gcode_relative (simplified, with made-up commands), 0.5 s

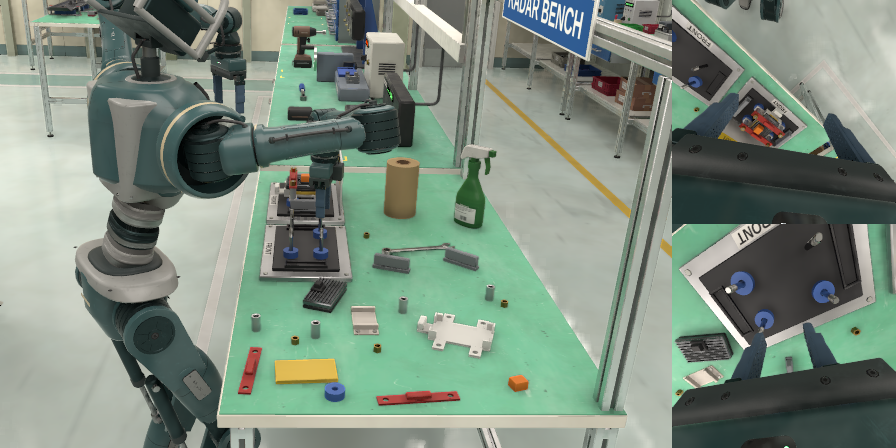R 397 -90 979, 0 0 -100, 71 71 0, 48. L 328 256 1162, 0 0 -100, 0 100 0, 110. Base. Camera -500 -1425 1619, 53 75 -39, 83 -56 3

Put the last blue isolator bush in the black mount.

T1 G91 G1 X-60.1 Y-103.3 Z-12.0 A0.2 B-0.1 C-7.9 S48.3
